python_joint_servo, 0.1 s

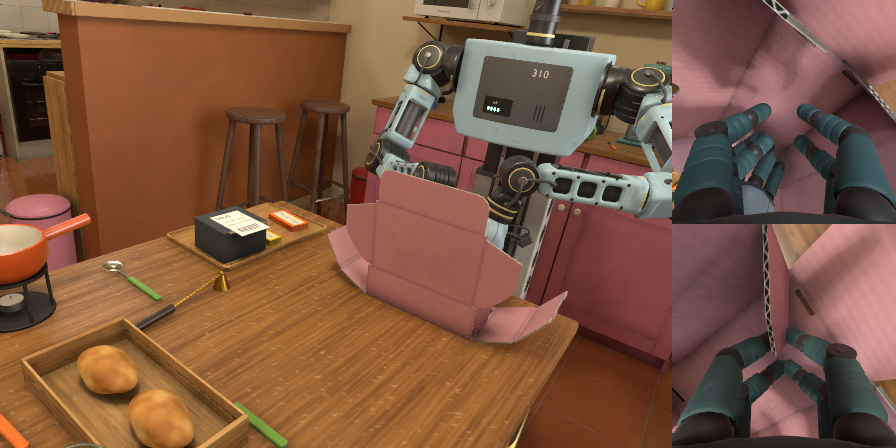R joints 24 11 -45 95 14 -97 173, 463 -63 25, 22 -3 -98, -60 -79 -11, 0, tips 19 -5 130, 19 7 131, -19 5 129, -19 -5 129. L joints 55 35 -77 108 58 -74 -77, 440 45 75, 16 -24 -96, 83 55 0, 24, tips 18 20 131, 19 -20 132, -19 -19 132, -19 19 131. Torso joints 690. Base. Camera 1305 266 521, -79 -47 -39, -55 83 10
right.servo_j([0.422, 0.185, -0.781, 1.665, 0.250, -1.701, 3.012])
right.gripper.move(0.000)
right.move_thumb(0.019, -0.005, 0.130)
right.move_index(0.019, 0.007, 0.131)
right.move_middle(-0.019, 0.005, 0.129)
right.move_ring(-0.019, -0.005, 0.129)
left.servo_j([0.964, 0.619, -1.342, 1.878, 1.005, -1.297, -1.347])
left.gripper.move(0.024)
left.move_thumb(0.018, 0.020, 0.131)
left.move_index(0.019, -0.020, 0.132)
left.move_middle(-0.019, -0.019, 0.132)
left.move_ring(-0.019, 0.019, 0.131)
torso.move(0.690)
base.move(0.000, 0.000, 0.000)

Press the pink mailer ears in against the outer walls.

right.servo_j([0.417, 0.181, -0.776, 1.656, 0.255, -1.697, 3.013])
right.move_thumb(0.019, 0.022, 0.112)
right.move_index(0.019, -0.034, 0.096)
right.move_middle(-0.019, -0.032, 0.099)
right.move_ring(-0.019, 0.032, 0.099)
left.servo_j([0.928, 0.689, -1.287, 2.037, 0.905, -1.401, -0.913])
left.gripper.move(0.012)
left.move_thumb(0.018, 0.013, 0.129)
left.move_index(0.019, -0.011, 0.129)
left.move_middle(-0.019, -0.010, 0.129)
left.move_ring(-0.019, 0.010, 0.128)
